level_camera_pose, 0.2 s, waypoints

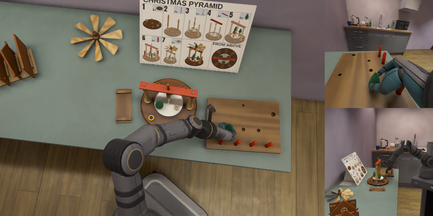R 253 1142 242, 40 79 47, 76 0 -65, 11, tips 13 21 105, 14 54 106, 6 37 58. Base. Camera 1192, -1 96 27, 100 1 0
R563786311540579547576500435011t500500500i500500500m500500500 B500500500

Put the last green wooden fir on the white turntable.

R563783311540579547576500435000t501517495i502483494m500500497
